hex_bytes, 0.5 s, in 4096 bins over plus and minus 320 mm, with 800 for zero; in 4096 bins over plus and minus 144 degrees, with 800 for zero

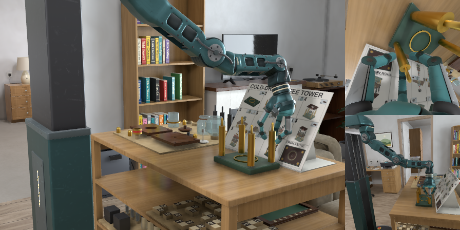R 345 335 1439, -16 96 22, -55 -27 79, 35, tips 0 -26 153, 22 13 153, -22 13 153. Base. Camera 1273, 0 18 98, 100 1 0

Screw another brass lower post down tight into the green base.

7FD7FD7FF8028AE5A6DA380082D7FA7D67EB7F78277E97F4800800800
